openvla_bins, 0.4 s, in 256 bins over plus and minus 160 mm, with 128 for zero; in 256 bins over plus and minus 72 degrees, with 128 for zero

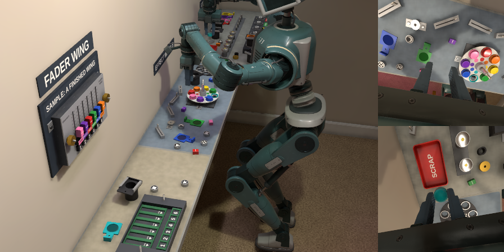R 107 -476 2446, 4 75 66, 97 12 -20, 24. L 1 -184 1934, 0 85 53, 24 -51 82, 32. Base. Camera 1885, 0 -85 -53

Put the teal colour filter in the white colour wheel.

128 128 128 128 128 128 34 128 128 128 128 128 128 74 128 134 128
